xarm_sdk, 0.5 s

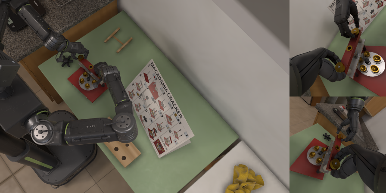R 432 -65 165, 0 -2 -100, 15 99 -2, 33, tips 10 17 104, 21 62 105, 5 62 106, -8 33 53, -18 33 47. L 417 81 164, -1 1 -100, -88 48 1, 33, tips 14 -17 104, 20 -62 106, 5 -64 105, -8 -34 53, -18 -33 47. Base. Camera 155 -612 1550, 25 21 -94, 74 -67 4
right.set_servo_cartesian([431.5, -65.3, 164.6, -178.9, 0.4, 171.2])
right.set_gripper_position(345)
right.move_thumb(10.3, 16.6, 104.4)
right.move_index(20.5, 61.7, 105.4)
right.move_middle(4.9, 62.2, 105.7)
right.move_ring(-8.2, 33.2, 52.7)
right.move_little(-18.0, 32.9, 47.2)
left.set_servo_cartesian([416.7, 80.9, 164.5, 179.2, -0.1, -118.6])
left.set_gripper_position(349)
left.move_thumb(14.3, -17.2, 104.4)
left.move_index(19.7, -62.2, 105.8)
left.move_middle(4.9, -63.7, 105.2)
left.move_ring(-7.9, -33.7, 52.5)
left.move_little(-17.9, -33.0, 46.7)
base.move(0.0, 0.0, 0.0)

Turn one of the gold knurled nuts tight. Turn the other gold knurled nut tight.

right.set_servo_cartesian([431.5, -64.5, 165.3, -180.2, 0.1, 203.1])
right.set_gripper_position(346)
right.move_thumb(12.3, 16.6, 104.4)
right.move_index(20.6, 62.2, 105.4)
right.move_middle(5.1, 62.2, 105.0)
right.move_ring(-8.2, 33.2, 55.1)
right.move_little(-18.0, 32.9, 48.2)
left.set_servo_cartesian([419.1, 79.6, 165.2, 180.0, 0.0, -86.7])
left.set_gripper_position(340)
left.move_thumb(12.9, -16.8, 104.4)
left.move_index(19.9, -61.5, 105.8)
left.move_middle(5.2, -61.5, 105.2)
left.move_ring(-7.9, -33.6, 55.1)
left.move_little(-17.9, -32.9, 49.5)
base.move(0.1, 0.1, 0.0)
